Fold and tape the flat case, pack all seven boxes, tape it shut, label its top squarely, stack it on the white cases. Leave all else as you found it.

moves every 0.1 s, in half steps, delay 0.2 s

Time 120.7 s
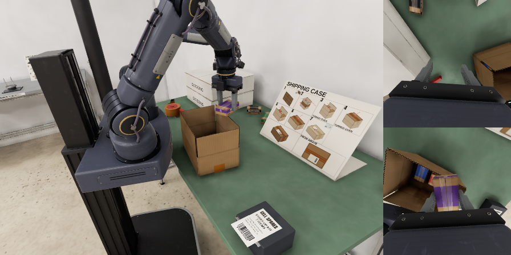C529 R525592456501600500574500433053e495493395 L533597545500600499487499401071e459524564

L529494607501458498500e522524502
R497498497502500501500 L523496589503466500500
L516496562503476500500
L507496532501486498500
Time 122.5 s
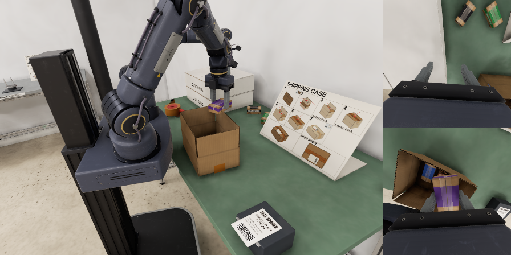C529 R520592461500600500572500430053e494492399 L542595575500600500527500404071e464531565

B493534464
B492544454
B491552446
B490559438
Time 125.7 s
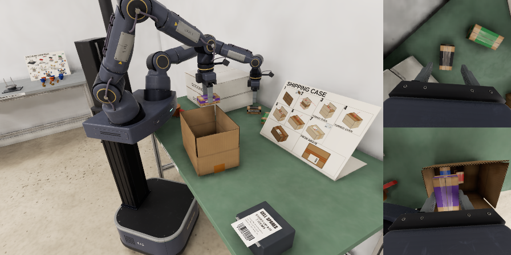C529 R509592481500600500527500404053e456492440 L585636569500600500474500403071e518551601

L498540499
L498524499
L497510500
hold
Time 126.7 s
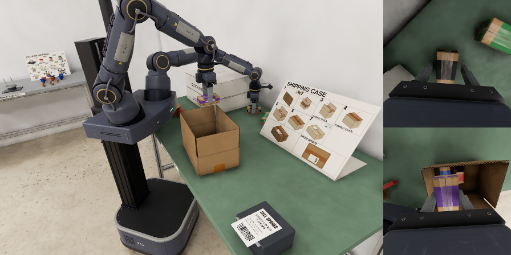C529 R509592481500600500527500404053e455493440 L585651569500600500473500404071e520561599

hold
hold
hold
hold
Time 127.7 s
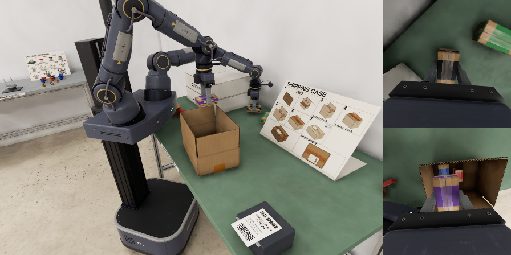C529 R506592478500600500527500404053e452491438 L585646568500600500473500404044e519557600

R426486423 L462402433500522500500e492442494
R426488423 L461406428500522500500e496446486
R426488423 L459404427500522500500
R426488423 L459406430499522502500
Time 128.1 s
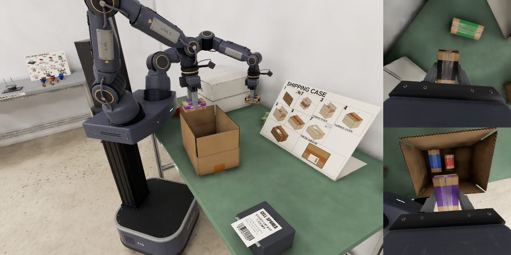C529 R491589462501600500527500404053e434486431 L578626557500600500460500408044e517543600

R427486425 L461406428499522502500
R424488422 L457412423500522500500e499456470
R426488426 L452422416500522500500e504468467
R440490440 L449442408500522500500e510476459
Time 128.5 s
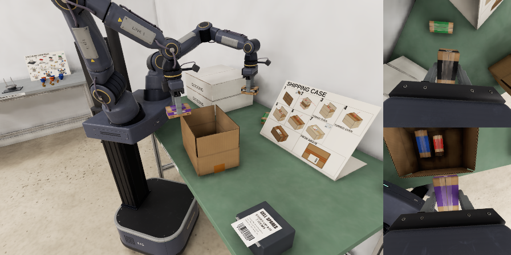C529 R474587444501600500527500404053e408482431 L569603540500600500444500417044e515529594

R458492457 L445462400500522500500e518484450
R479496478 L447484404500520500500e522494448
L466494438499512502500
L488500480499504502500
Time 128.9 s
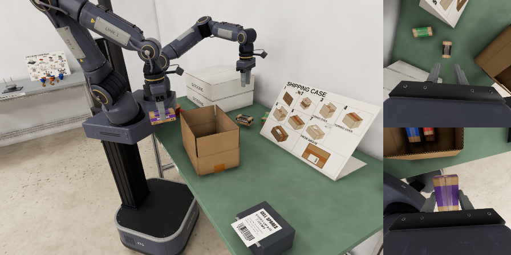C529 R463585433500600500527500404053e398482435 L559593522501600500432501426035e517525588

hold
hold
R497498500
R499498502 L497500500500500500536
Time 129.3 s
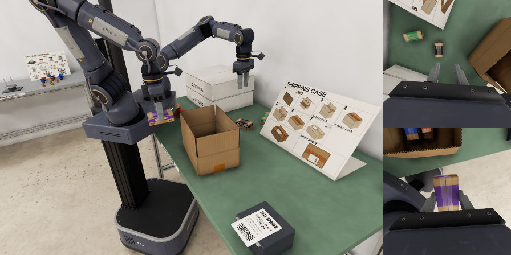C529 R462585432500600500527500404053e398482435 L555593514500600500428500430035e519525583

R510502513 L501516506
R525508529 L504538514500498500500
R546514551 L509566523500496500500
R562518569 L513586529500494500500e512542517
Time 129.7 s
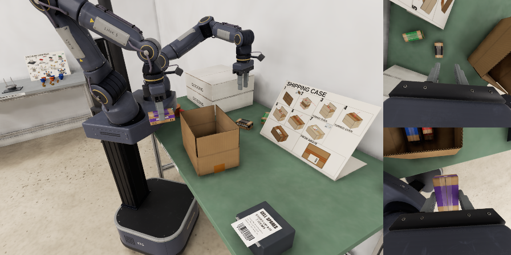C529 R464586434500600500527500404053e398482435 L555595515500600500428500430035e519525583

R568522577 L514598533500494500500e513552519
R568522577 L514598533498494499500e512552517
R569522580 L511584530500494497500e509544515
R567520579 L508560522
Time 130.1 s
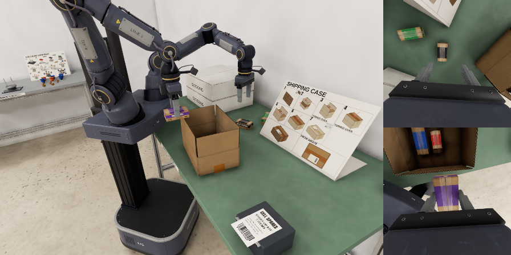C529 R477590448500600500527500404053e415483429 L558614521499600500431500427071e521533587

R567520576 L504532511500498500500
R568522577
R568522577
R568520574
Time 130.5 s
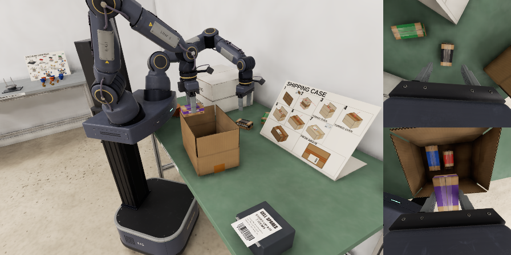C529 R493595465500600500527500404053e438487431 L560625525500600500433500426071e522541589

R556516561
R541514547
R521506525
hold
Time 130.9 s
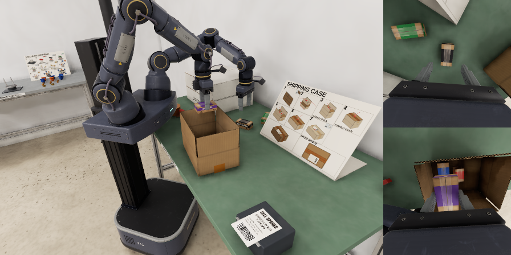C529 R507600480500600500527500404053e458494441 L560625525500600500433500426071e522541589

R498498499
hold
hold
hold
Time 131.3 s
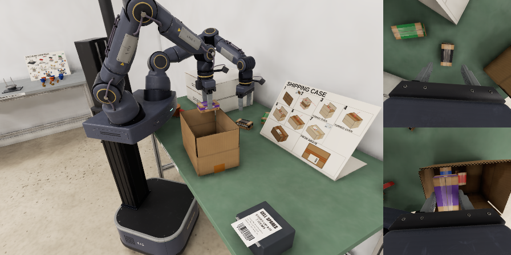C529 R508600482500600500527500404053e459495441 L560625525500600500433500426071e522541589

hold
L499500502
hold
L497498500
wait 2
L498520499
L498546499
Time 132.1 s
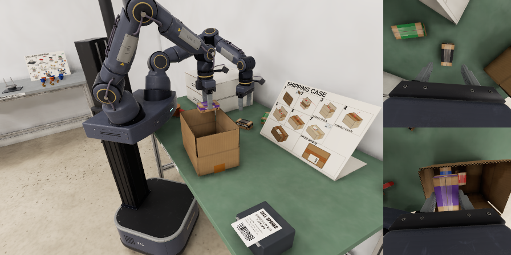C529 R508600482500600500527500404053e459495441 L560625525500600500433500426071e522541589

L497574500e515548491
L498588499e516560490
L497584500e513558490
L497568500
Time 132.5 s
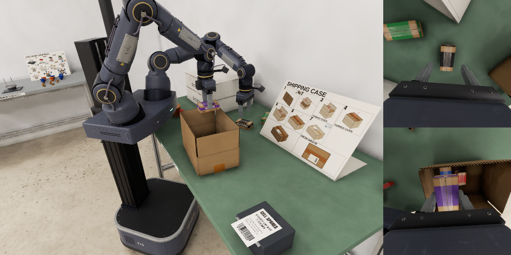C529 R508600482500600500527500404053e459495441 L560637525499600500433500426071e524546588

L497544500
L498526499
L498512499
hold
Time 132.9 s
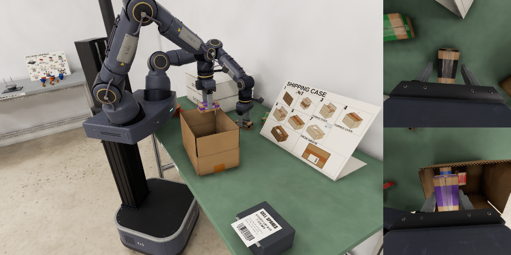C529 R508600482500600500527500404053e459495441 L560651525500600500433500426071e526555586

hold
L498498499500500500464
hold
hold
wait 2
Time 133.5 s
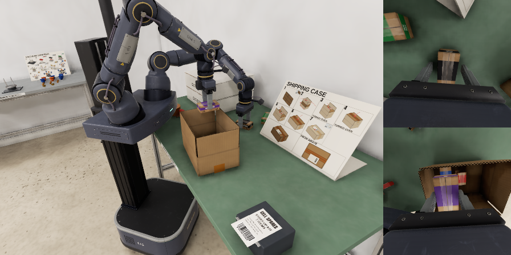C529 R508600482500600500527500404053e459495441 L561652525500600500433500426071e526557586

hold
L497498500
hold
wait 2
R483492483 L498472499
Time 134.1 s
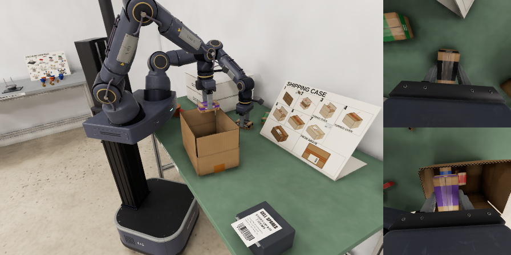C529 R508600482500600500527500404053e459495441 L561652525500600500433500426044e526556586

R467488465 L495444496500502500500
R446480443 L488416483501506498500e494454501
R434478430 L481398469501512498500e494448495
R427476422 L476390457500516500500e495444488
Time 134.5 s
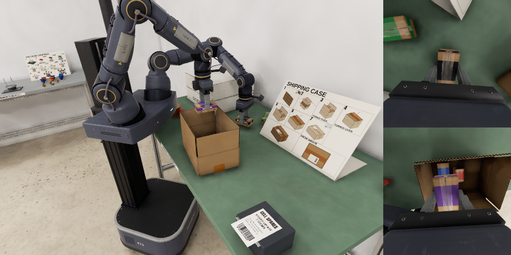C529 R502598475500600500527500404053e452491437 L560642524500600500432500427044e525550587

R427476422 L473392451500516500500e495446481
R427474425 L472396449500516500500
R427476425 L472396449500516500500
R429476423 L470398449500516500500e494452469
